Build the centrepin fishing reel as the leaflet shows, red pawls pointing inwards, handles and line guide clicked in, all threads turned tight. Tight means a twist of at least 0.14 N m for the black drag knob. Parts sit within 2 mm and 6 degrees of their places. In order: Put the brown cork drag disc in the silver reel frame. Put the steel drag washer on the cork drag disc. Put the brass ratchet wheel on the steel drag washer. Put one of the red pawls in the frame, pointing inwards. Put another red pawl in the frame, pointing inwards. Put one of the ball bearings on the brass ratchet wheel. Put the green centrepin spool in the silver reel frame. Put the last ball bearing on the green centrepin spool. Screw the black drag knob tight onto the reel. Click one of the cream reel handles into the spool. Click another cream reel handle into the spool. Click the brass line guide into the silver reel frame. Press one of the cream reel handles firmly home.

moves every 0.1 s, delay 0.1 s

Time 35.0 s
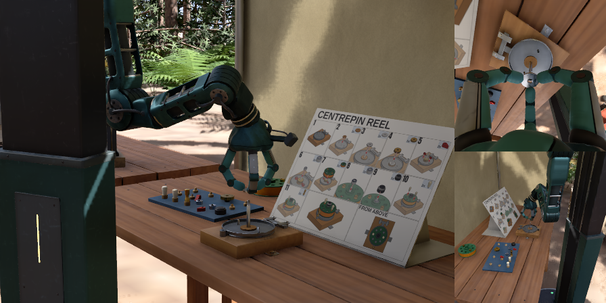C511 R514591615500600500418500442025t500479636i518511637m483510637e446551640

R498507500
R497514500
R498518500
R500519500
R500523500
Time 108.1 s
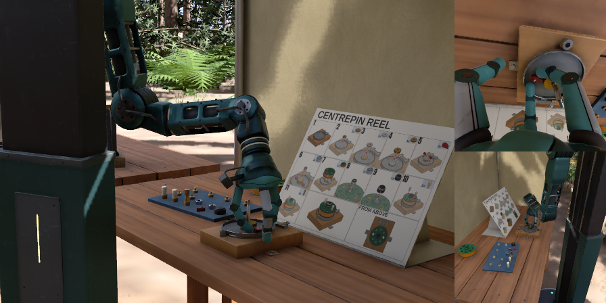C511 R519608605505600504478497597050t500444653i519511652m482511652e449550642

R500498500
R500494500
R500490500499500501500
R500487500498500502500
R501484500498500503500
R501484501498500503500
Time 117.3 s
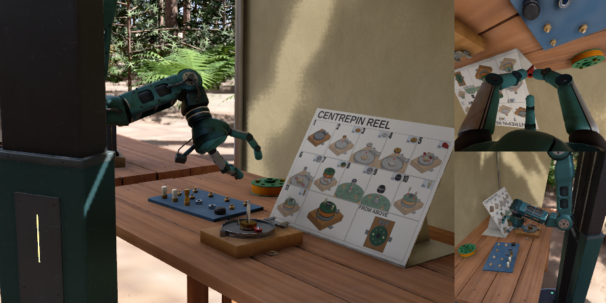C511 R510591667564575518523460589040t500485652i512507653m452528652e421550639

R527500488519527501500
R525500488520527503500
R522500487521526504500
R520500487521526504500
R518500487521526503500
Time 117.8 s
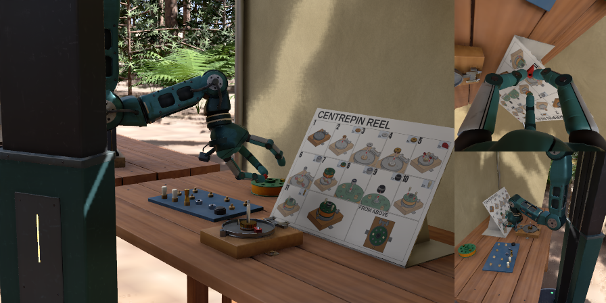C511 R524591660570570511558434548040t500485652i512507653m452528652e431552646

R517499487521526503500
R514500487521526503500
R512499487522526502500
R509500487522525501500
R507500487522525501500
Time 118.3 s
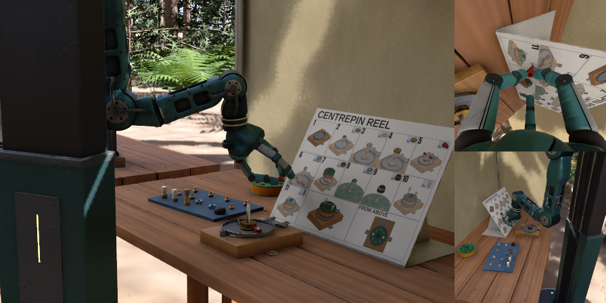C511 R532591653571571504571430487040t500485652i512507653m452528652e440551647

R504500487522526501500
R503500487521526501500
R500500487521525500500
R498500487522525500500
R496500486522526499500
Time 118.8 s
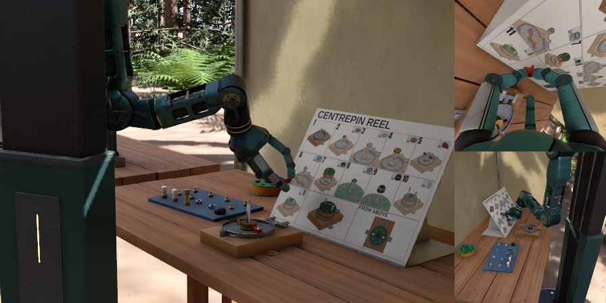C511 R535591646571571499551448432040t500485652i512507653m452528652e439551646

R494500486522526499500
R492500486521525499500
R490500486521525498500
R488500486521526498500
R485500486521527499500
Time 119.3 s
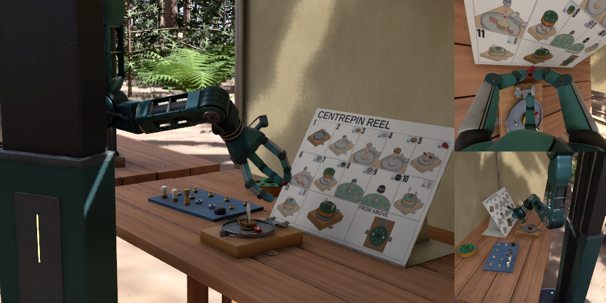C511 R531591638571571494510482402040t500485652i512507653m452528652e431552648

R484499487520526501500
R483499487519526503500
R482499487518525506500
R482500487517525510500
R483499488516524515500
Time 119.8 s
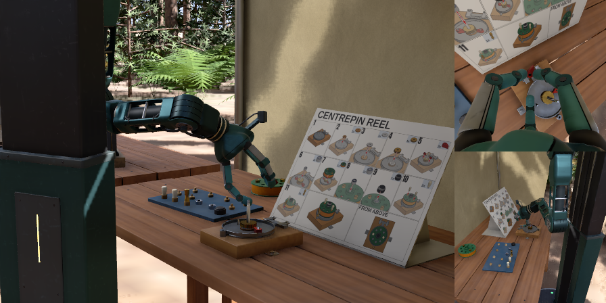C511 R522591631563577488462517409040t500485652i512507653m452528652e421550654

R484499489515522519500
R484499490513521522500
R485500490512521523500
R486503492510519522500
R488507493509516520500
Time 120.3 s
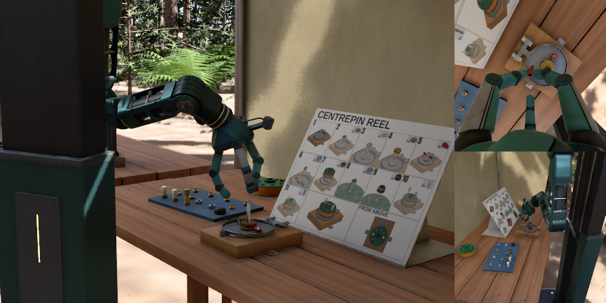C511 R512591625529595491423518438040t500485652i512507653m452528652e426551652

R490512495507512517500
R493517496504509513500
R495520498502506508500
R497519499501503504500
R499516500
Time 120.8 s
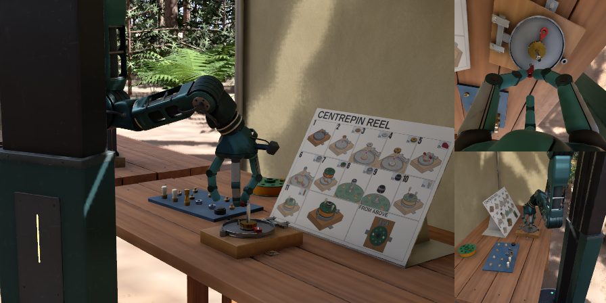C511 R507598623501600499410501457040t500485652i512507653m452528652e433552647

R500512500500500500500
hold
hold
R500500500
hold
hold
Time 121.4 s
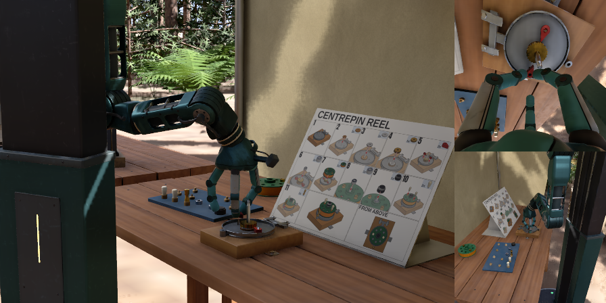C511 R506603623500600500409500458040t500485652i512507653m452528652e433552648

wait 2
R500502500499498501500
R499504500499496501500
R499506500499497501500
R500507500
R500508500
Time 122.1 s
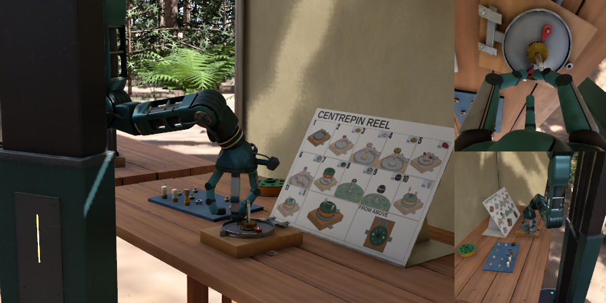C511 R506605623499600499411498455040t500485652i512507653m452528652e433552647

R500508500
R500505500
R500502500
hold
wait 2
Rt500496499i504502500
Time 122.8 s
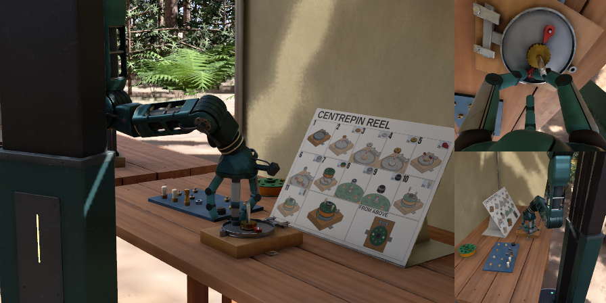C511 R506608623499600498411498455040t500485653i512507653m452528652e433552647

hold
Rt500496499
Rt500495500i504502500
Rt500497501i503502500
hold
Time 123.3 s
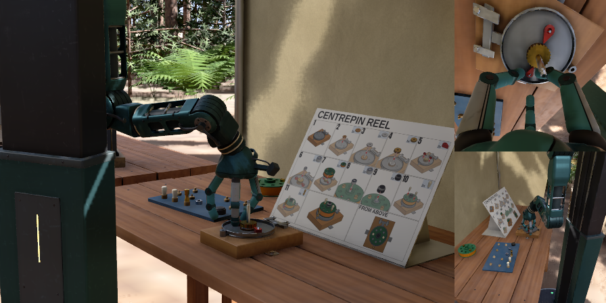C511 R506608623499600498411498455047t500479652i517510653m452528652e433552647

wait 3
R500499500t500495500i505503500m505497500
R500498500m510494500
R500495500m510494500
R500492500t500498500m510494500
R500490500m510494500
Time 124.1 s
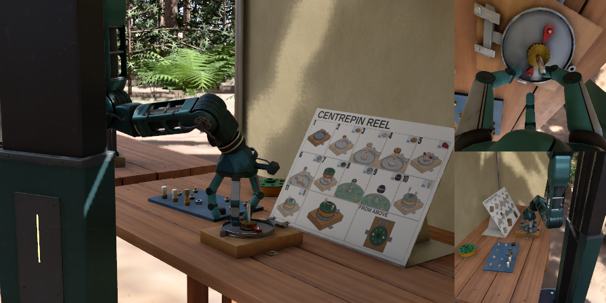C511 R506607623499600498411498455050t500473653i523513653m459523652e433552647

R500490500500499500500m510494500
R499492502500498499500m510494500
R499493505500497498500t500502499i498499499m501499499
R496496513499493497500t500506498i493496497m505497498
R493499522499488496500t500499500i501500500m504498500
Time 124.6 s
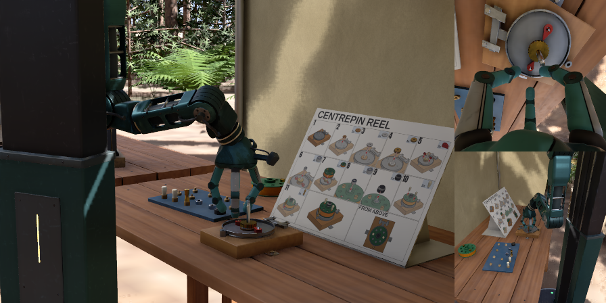C511 R506602624500600498412499452041t500473652i523513653m472516652e433552648

R490500532500482494500t500502499i497499499m505497499
R488500541500477493500t500497501i504502501m502499501
R486500549499472494500
R485501554499469496500i503502501m500500501
R485501557500468499500
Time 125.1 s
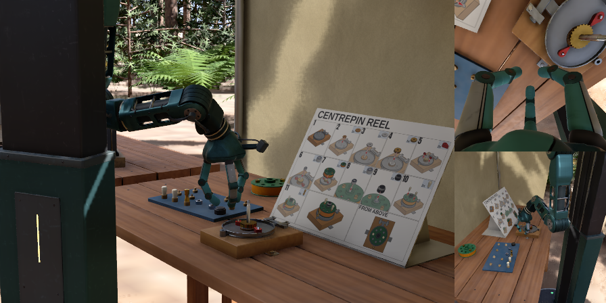C511 R501602642511599498435506425036t500474652i522513652m476514652e421551651

R486502556500468502500
R487506551499471505500
R489510545499475507500
R492512535499480507500
R495512526499485506500
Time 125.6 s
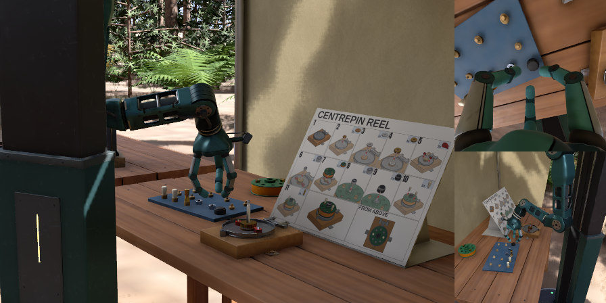C511 R494605670507600501483502401038t500473652i523513652m476514652e422551646

R497511516499491504500
R498509508500496502500
R499505503500498501500
hold
hold
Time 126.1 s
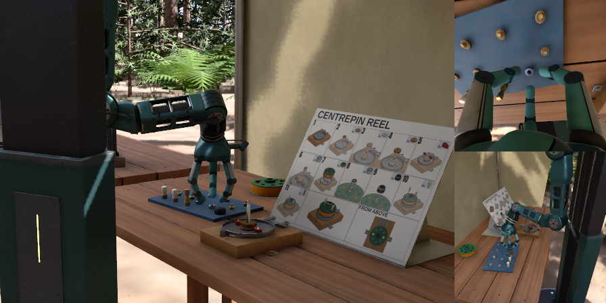C511 R492610678500600500499500400038t500473652i523513652m476514652e428551645

hold
hold
R500505500t500504500i496498500m504498500
R499510501
R499511501t500505500i496498500m504498500
R500510501t500505500i496498500m504498500
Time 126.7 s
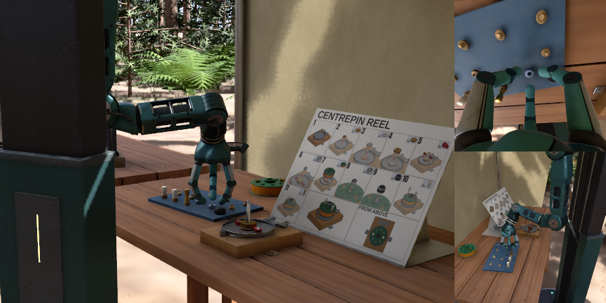C511 R492612678500600500499500400032t500476652i521512652m478513652e428551645

R500508501t500504500i496498500m504498500
R500505500t500504500i496498500m504498500
Rt500504500i496497500m504497500
Rt500504500i496498500m504498500
Rt500504500i496498500m504498500
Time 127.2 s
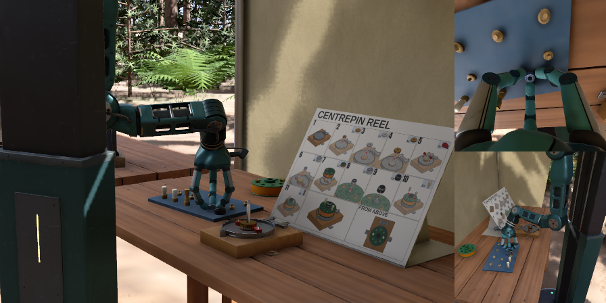C511 R492615678500600500499500400020t500482652i516509652m483510652e428551645

Rt500505500i496498500m504498500
Rt500505500i496497500m504498500
Rt500504498i493496497m507496497
R500500500t500509494i486492491m514492491
R501497498500501500500t500514491i481489487m519489487
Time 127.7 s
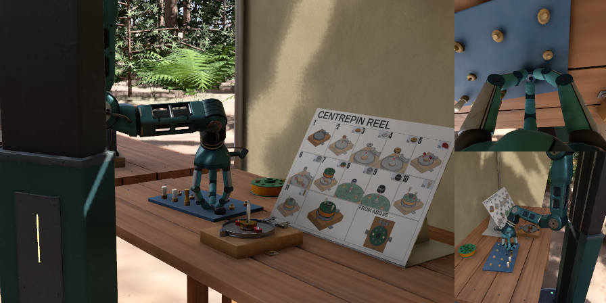C511 R492614678500600500499500400014t500486653i513508653m486508653e428551645

R503488492501504498500
R505479484502506496500t500513493i483490489
R508470473502509494500t500512494
R511463463502513493500
R515462453502517493500
